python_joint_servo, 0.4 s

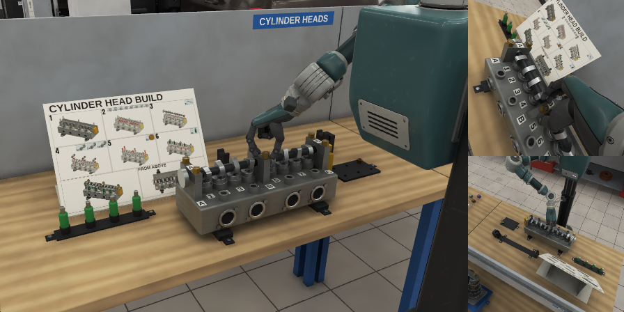R joints 99 25 -125 121 -145 50 -91, 444 51 176, 1 0 -100, 83 56 0, 29, tips 15 25 124, 24 68 125, 6 69 125, -10 40 66, -22 39 59. Torso joints 850. Base. Camera -422 636 640, 79 -45 -42, -48 -87 3
arm.servo_j([1.723, 0.440, -2.177, 2.116, -2.524, 0.868, -1.589])
arm.gripper.move(0.029)
arm.move_thumb(0.015, 0.025, 0.124)
arm.move_index(0.024, 0.068, 0.125)
arm.move_middle(0.006, 0.069, 0.125)
arm.move_ring(-0.010, 0.040, 0.066)
arm.move_little(-0.022, 0.039, 0.059)
torso.move(0.850)
base.move(0.000, 0.000, 0.000)

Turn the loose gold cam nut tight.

arm.servo_j([1.721, 0.448, -2.177, 2.113, -2.526, 0.855, -1.592])
arm.move_index(0.024, 0.069, 0.125)
arm.move_little(-0.021, 0.039, 0.059)
base.move(0.000, -0.001, -0.003)
